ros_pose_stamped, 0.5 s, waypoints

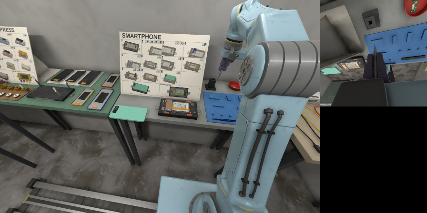R 569 -16 153, 1 4 -100, 0 -100 -4, 7. Base. Head 8 46. Camera 20 196 426, 69 10 -72, 14 -99 0
pose: {position: {x: 0.5690, y: -0.0162, z: 0.1529}, orientation: {x: -1.000, y: -0.001, z: -0.007, w: 0.019}}
gripper: {position: 0.0070}
base: {forward: 0.0000, left: 0.0000, turn_left: 0.000}
head: {pan: 0.141, tilt: 0.802}

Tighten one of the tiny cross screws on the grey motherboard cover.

pose: {position: {x: 0.4581, y: 0.0558, z: 0.1443}, orientation: {x: -1.000, y: 0.001, z: 0.001, w: -0.002}}
gripper: {position: 0.0005}
base: {forward: 0.0000, left: -0.0001, turn_left: 0.000}
